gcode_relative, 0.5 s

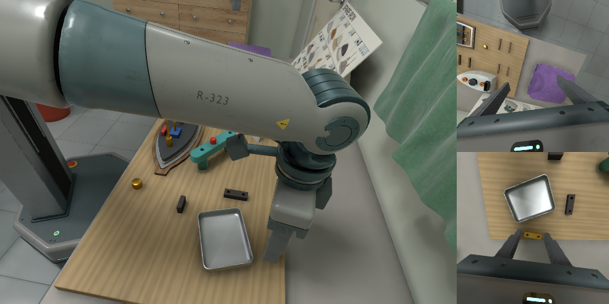R 556 -703 51, 0 0 -100, 54 84 0, 62. L 660 -14 263, 0 0 -100, 0 100 0, 128. Base. Camera 394 -882 448, 24 69 -68, 96 -28 6

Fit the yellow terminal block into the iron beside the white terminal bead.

T1 G91 G1 X-0.2 Y0.2 Z-8.5
